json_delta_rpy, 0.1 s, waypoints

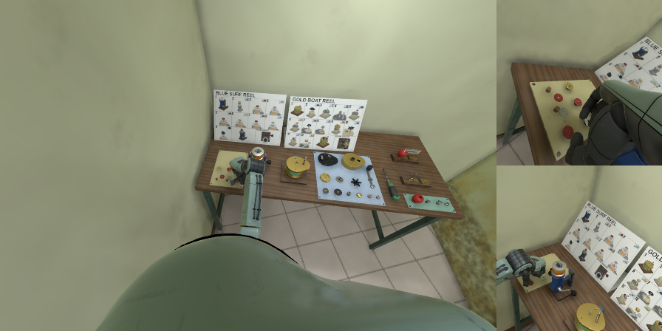R 635 -141 51, 3 1 -100, 98 19 3, 16, tips 22 31 128, 23 81 131, 8 52 90, -13 48 80. Camera 100 -23 884, 57 -19 -80, -31 -95 0

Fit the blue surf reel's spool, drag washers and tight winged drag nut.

{"arm": {"position": {"x": 1.7, "y": 0.5, "z": -34.4}, "rotation": {"roll": -0.2, "pitch": -0.2, "yaw": 0.2}, "grip": 0.15, "thumb": {"thumb_x": 0.0, "thumb_y": -0.1, "thumb_z": 0.0}, "index": {"index_x": -0.2, "index_y": 0.0, "index_z": -0.5}, "middle": {"middle_x": 0.0, "middle_y": 0.0, "middle_z": 0.1}, "ring": {"ring_x": 0.0, "ring_y": 0.4, "ring_z": -0.1}}}
